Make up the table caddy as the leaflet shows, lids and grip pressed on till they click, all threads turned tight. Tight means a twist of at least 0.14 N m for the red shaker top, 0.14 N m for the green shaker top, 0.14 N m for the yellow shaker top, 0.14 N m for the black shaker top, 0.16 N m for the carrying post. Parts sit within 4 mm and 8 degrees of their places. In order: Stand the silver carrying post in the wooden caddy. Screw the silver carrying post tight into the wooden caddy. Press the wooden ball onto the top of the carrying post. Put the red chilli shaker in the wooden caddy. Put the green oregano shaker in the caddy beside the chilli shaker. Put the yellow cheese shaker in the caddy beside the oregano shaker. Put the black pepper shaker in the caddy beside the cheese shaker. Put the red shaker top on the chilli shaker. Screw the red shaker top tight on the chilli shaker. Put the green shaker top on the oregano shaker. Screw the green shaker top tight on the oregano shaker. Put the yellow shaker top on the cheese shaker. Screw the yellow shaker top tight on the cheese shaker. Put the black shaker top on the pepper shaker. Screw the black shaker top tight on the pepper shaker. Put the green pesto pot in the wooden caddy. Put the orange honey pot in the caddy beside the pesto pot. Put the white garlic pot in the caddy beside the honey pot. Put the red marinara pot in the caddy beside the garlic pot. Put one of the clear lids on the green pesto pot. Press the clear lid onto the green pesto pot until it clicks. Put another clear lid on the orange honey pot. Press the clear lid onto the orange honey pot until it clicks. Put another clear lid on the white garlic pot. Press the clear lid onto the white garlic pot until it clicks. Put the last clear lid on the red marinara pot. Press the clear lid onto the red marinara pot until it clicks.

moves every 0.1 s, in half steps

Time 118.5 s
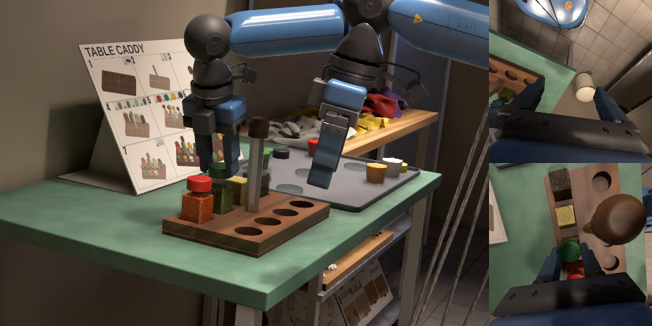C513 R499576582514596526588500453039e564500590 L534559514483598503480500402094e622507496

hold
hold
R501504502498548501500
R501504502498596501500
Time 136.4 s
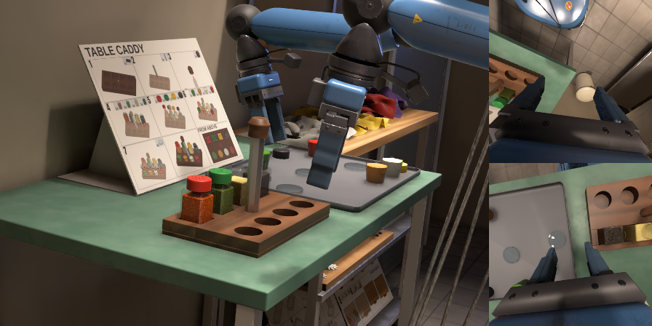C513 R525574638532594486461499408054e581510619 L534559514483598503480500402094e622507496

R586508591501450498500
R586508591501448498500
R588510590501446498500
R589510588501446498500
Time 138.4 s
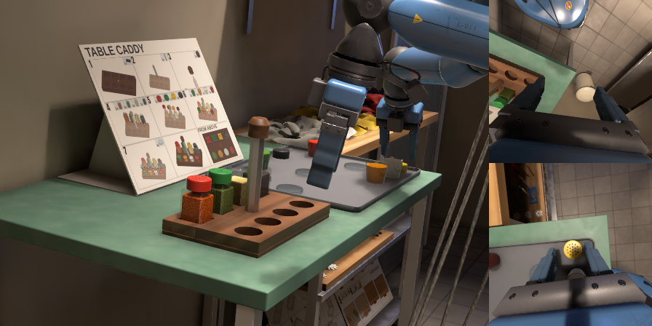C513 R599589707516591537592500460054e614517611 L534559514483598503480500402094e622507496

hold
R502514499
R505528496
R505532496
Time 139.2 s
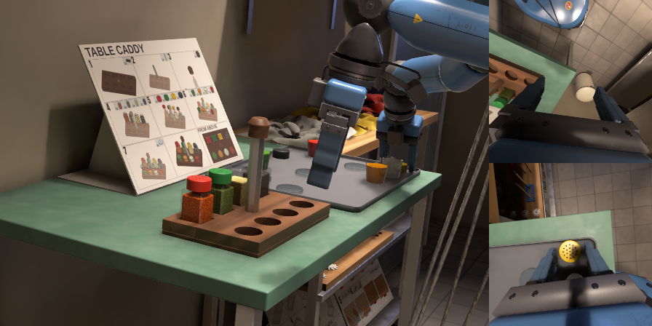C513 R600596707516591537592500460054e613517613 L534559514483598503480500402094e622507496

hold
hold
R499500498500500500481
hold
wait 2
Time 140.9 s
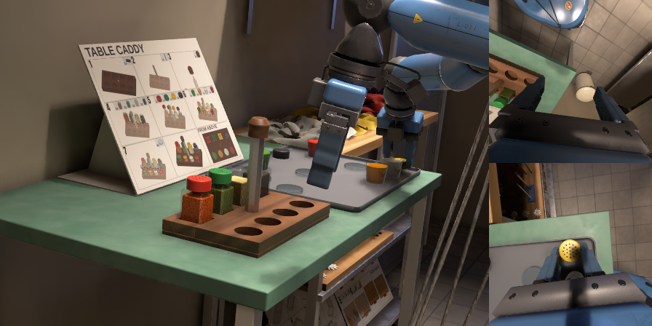C513 R600594706516591537592500460039e614517611 L534559514483598503480500402094e622507496

R479434486500506500500
R452436465500514500500
R426450443500520500500
R410468431502524499500
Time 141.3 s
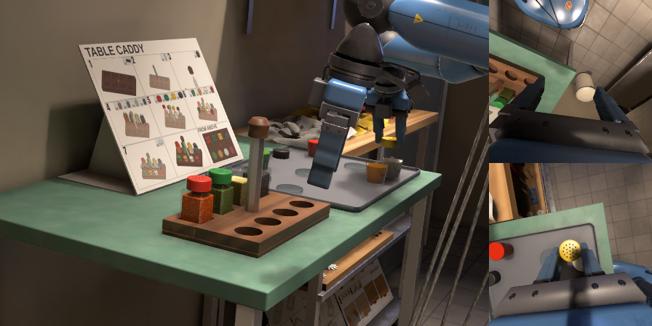C513 R592581701519591536589500453039e615517607 L534559514483598503480500402094e622507496

R405482427500528500500
R401488423500528500500
R403490421500528500500
R405490420498528501500
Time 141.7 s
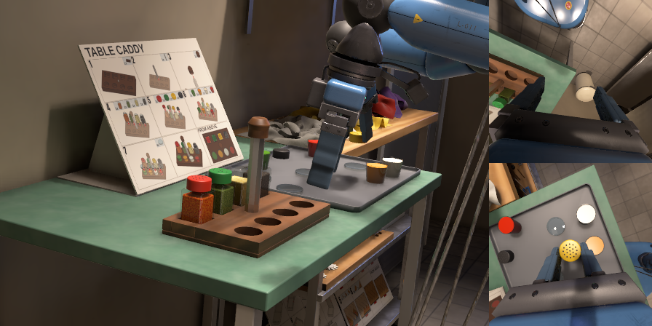C513 R569576682527590533576501435039e612517610 L534559514483598503480499402094e622507496

R406488418498530501500
R407488415498530501500
R409490413498530501500
R413490412498532501500
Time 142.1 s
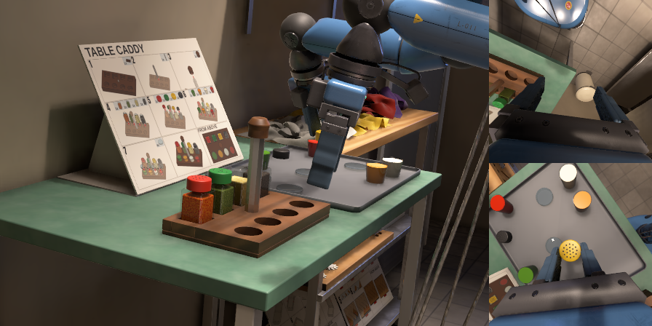C513 R548574664534591525559501419039e600516614 L534559514483598503480499402094e622507496

R416490409498532499500
R417490404498532501500
R420488401500532500500
R426488399498532501500
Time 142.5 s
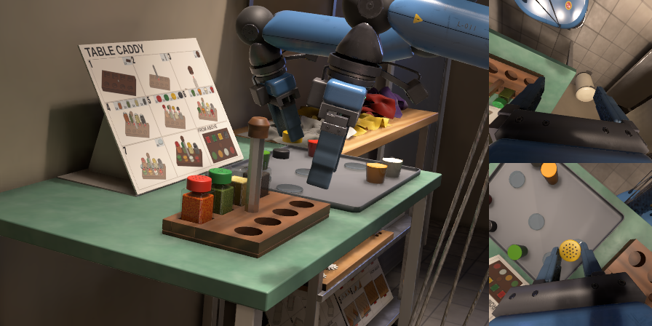C513 R530571643539590517538501408039e585512614 L534559514483598503480499402094e622507496

R429490396499534502500
R434490393499534502500
R440490391498534501500
R445490389498534501500
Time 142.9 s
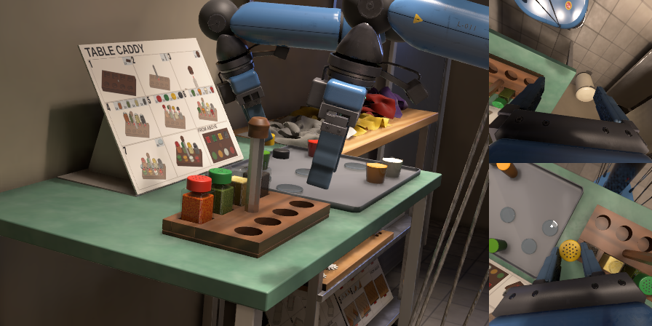C513 R516569620542591506514501401039e571506610 L534559514483598503480500402094e622507496

R452492391499534502500
R463496407499530502500
R474502428499522502500
R485508458499512502500
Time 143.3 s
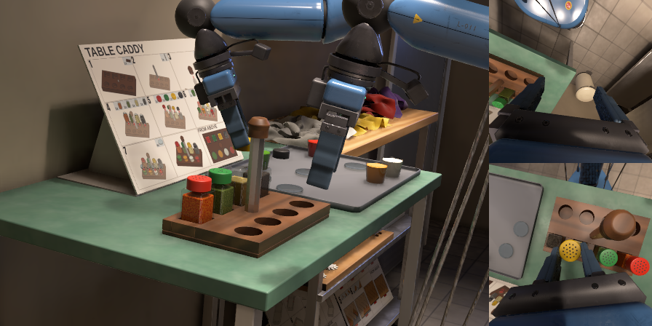C513 R508568599541591498493501400039e562501604 L534559514483598503480500402094e622507496

R495514483498506501500
hold
hold
hold
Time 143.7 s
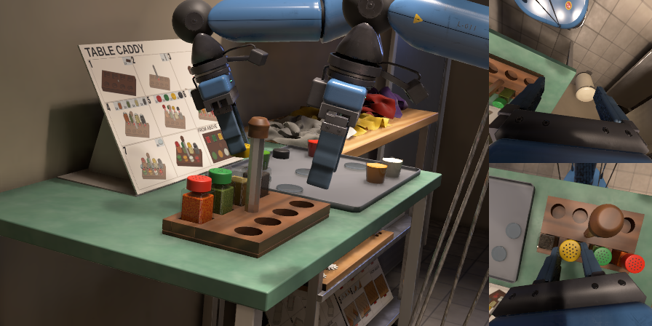C513 R507570597541591496490500400039e561500604 L534559514483598503480500402094e622507496

hold
hold
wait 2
R500510500
R499522498
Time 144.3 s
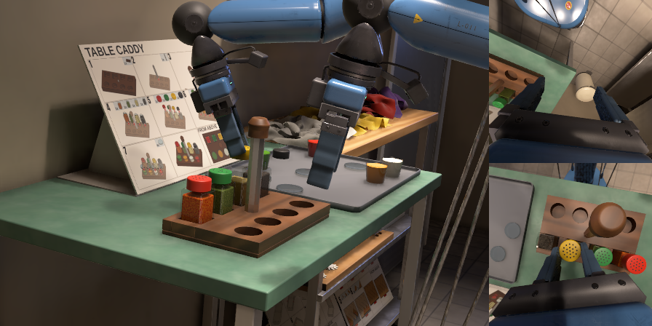C513 R507572597541591496490500400039e561499604 L534559514483598503480500402094e622507496

R499528498
R499528498501500502500
R500522500
R500514500
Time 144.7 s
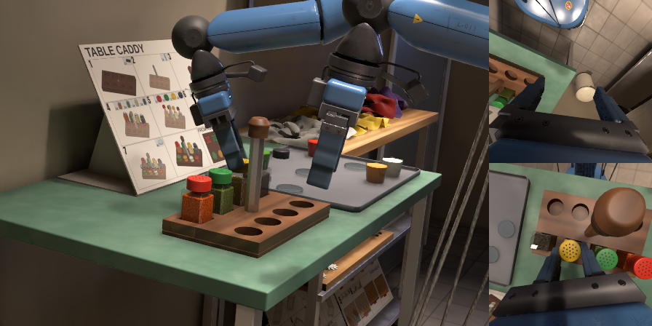C513 R507577597540592496490500400039e559498604 L534559514483598503480500402094e622507496

hold
R502504499
hold
hold
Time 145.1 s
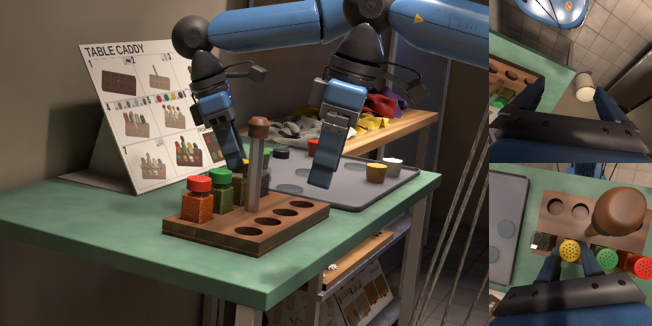C513 R507577597540592496490500400039e559498604 L534559514483598503480500402094e622507496

R502504499500546500500
R502504499500590500500
R502506501498606501500
R502504501500608500500
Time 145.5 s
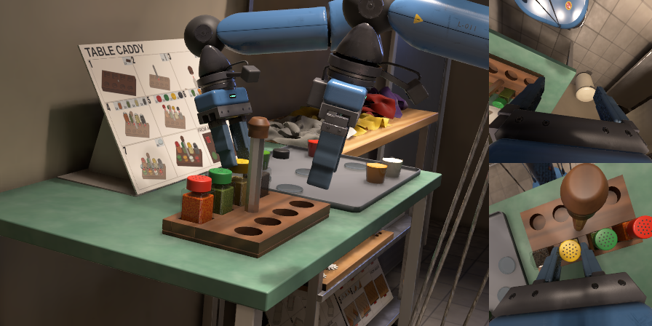C513 R507577597530591473433500426039e565502609 L534559514483598503480500402094e622507496

R502504499500608500500
R502504499500608500500
R502504499500608500500
R502504499500608500500
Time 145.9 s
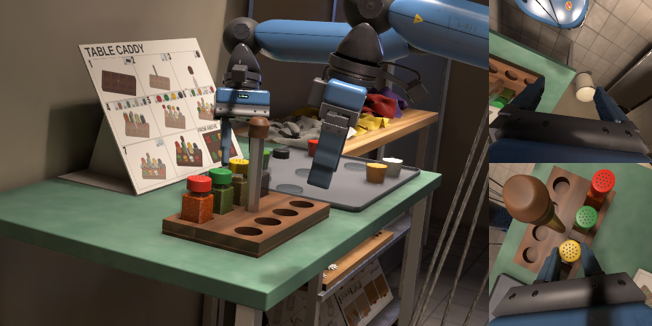C513 R507577597500591460400499498039e583511611 L534559514483598503480500402094e622507496

R502504499500608500500
R502502499500606500500
R499502498499602498500
R499502498499596498510
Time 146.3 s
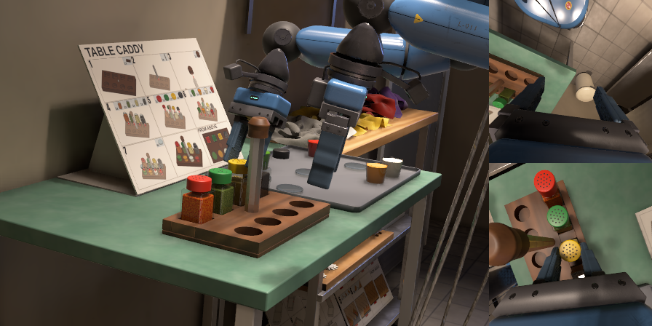C513 R507577597475592469422500563039e601516608 L534559514483598503480500402094e622507496

R502502499500566500508
hold
hold
R498500501498498501500
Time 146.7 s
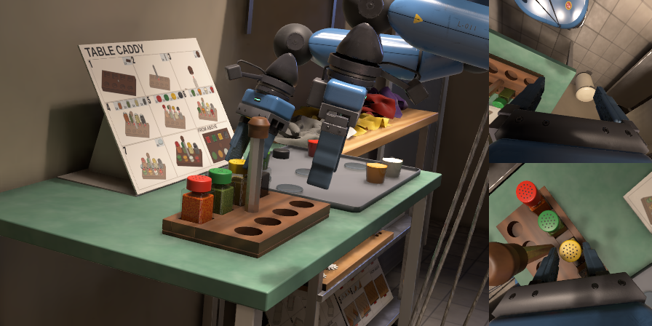C513 R507578597467591477443500582047e607517607 L534559514483598503480500402094e622507496

R498498501500466500500
R500498500500426500500
R500498500500402500500
R498500501500394500500
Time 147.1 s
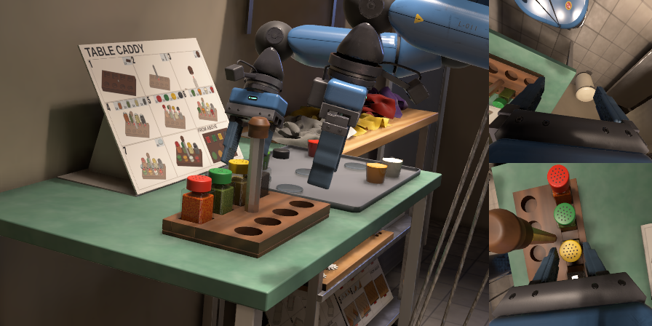C513 R507577597484591463407499538047e598516609 L534559514483598503480500402094e622507496

R498500499499390498500
R500498500499390498500
R500498500500390500500
R500498500501390502500
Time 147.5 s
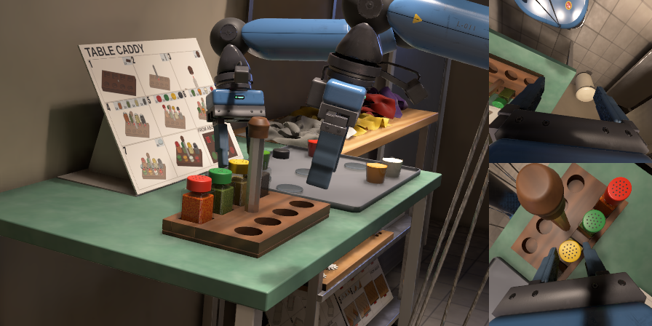C513 R507578597518591463410500456047e577509611 L534559514483598503480500402094e622507496

R499498498501390502500
R499498498502390499500
R500498500502390499500
R500500500500390500488
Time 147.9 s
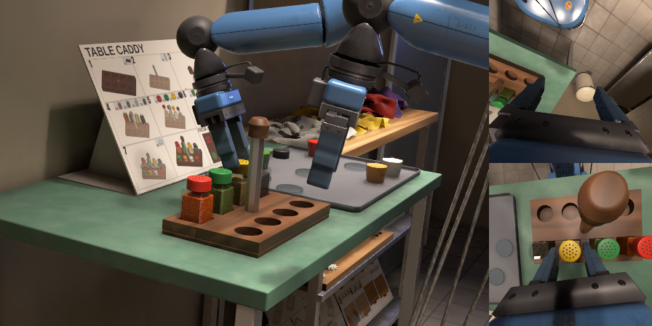C513 R507577597539592490473500404047e561500606 L534559514483598503480500402094e622507496

R500500500500418500500
R500498500500464500500
hold
hold
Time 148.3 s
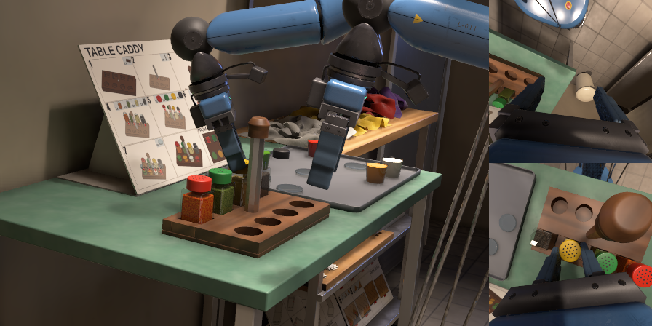C513 R507577597541591500500500400039e559498603 L534559514483598503480500402094e622507496

R500500500500530500500
R500500500500576500493
R500500500500604500504
R501500502501610502500
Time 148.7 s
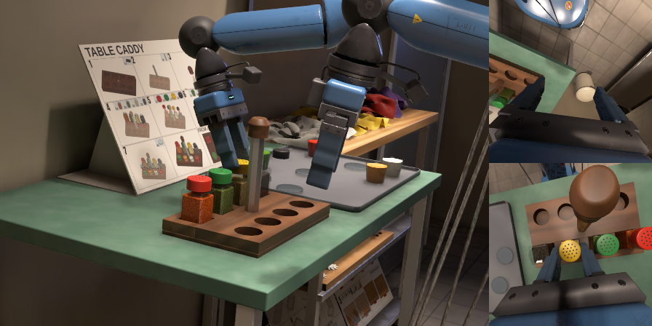C513 R507577597534591478444500417039e563501607 L534559514483598503480500402094e622507496

R502500501501610502500
R502500499500610500500
R502500499500610500500
R502500499500610500500
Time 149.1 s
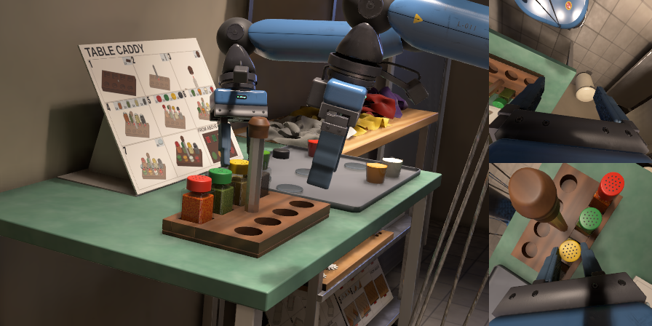C513 R507577597505592460401499487039e580510611 L534559514483598503480500402094e622507496

R502500499500610500500
R500500500499608498500
R499502498498606499500
R501502498498604501500
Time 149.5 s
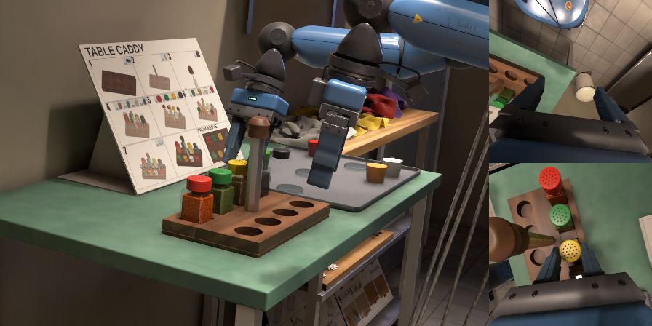C513 R507578597474591469423500564039e600516608 L534559514483598503480500402094e622507496

R502500499500582500510
R500500500500540500508
hold
hold
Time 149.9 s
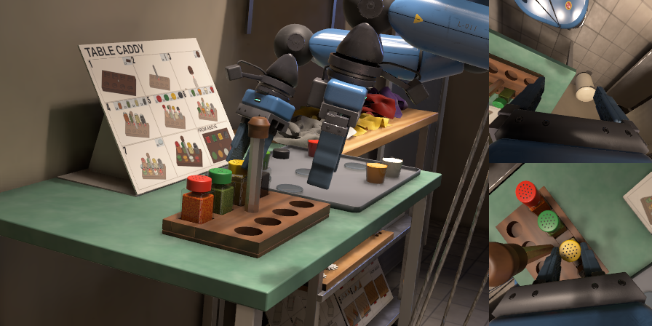C513 R507578597466591478443499582039e607517607 L534559514483598503480500402094e622507496

hold
hold
R502500499500482500500
R502500499499442498500
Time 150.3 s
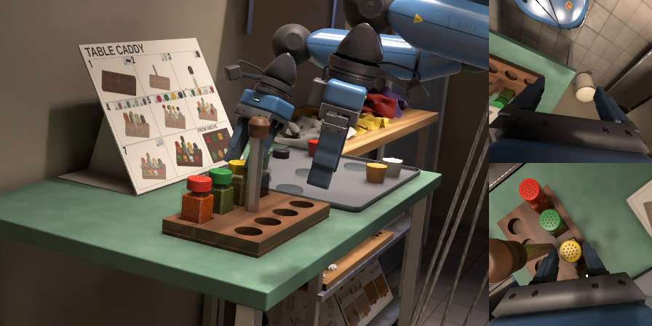C513 R508578597469591474434499575047e606517607 L534559514483598503480500402094e622507496

R500500500499410498500
R496498501500396500500
R498500501500390500500
R498500501500388500500
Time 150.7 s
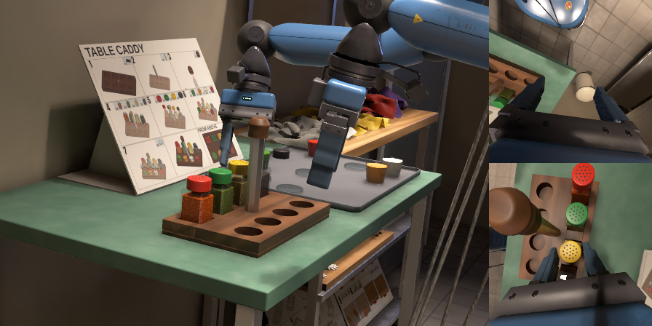C513 R507578597494592460401500515047e590514610 L534559514483598503480500402094e622507496

R500498500500390500500
R500498500500390500500
R500498500502390499500
R499498498502390499500
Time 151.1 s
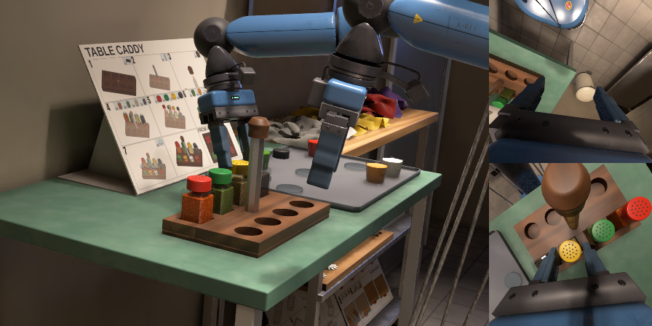C513 R507578597529592472430500428047e569505610 L534559514483598503480500402094e622507496

R499498498500390500500
R500498500500390500500
R500500500500404500488
R501500498500446500500
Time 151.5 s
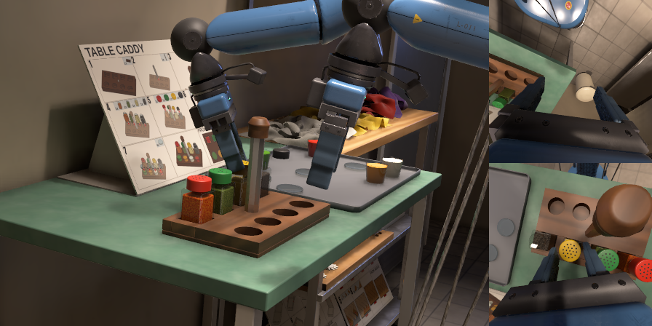C513 R507578597541591497493500400047e559498603 L534559514483598503480500402094e622507496

hold
hold
R501500502500500500493
hold
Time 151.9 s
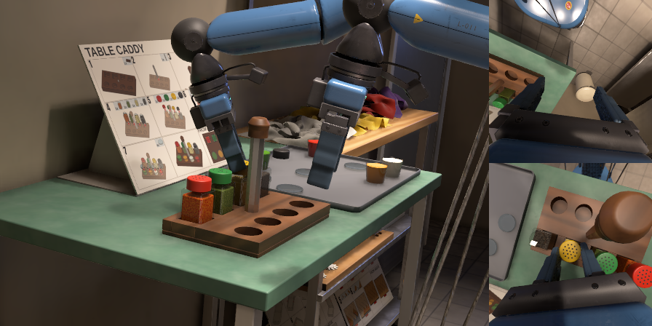C513 R507578597540591500500500400039e559497602 L534559514483598503480500402094e622507496

hold
hold
R500500500500548500500
R501500502501596502500
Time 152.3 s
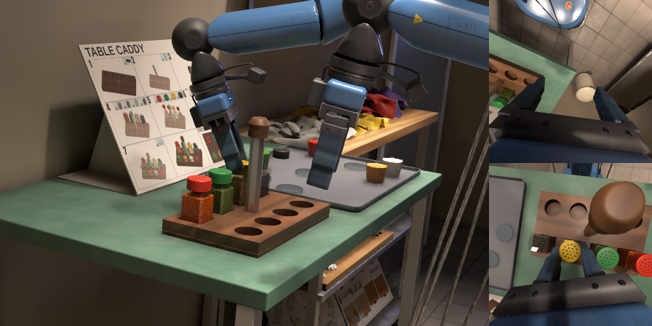C513 R507578597539591490475500403039e559498604 L534559514483598503480500402094e622507496

R501500502498610501500
R501500502500608500500
R500500500502608499500
R502500499502610499500
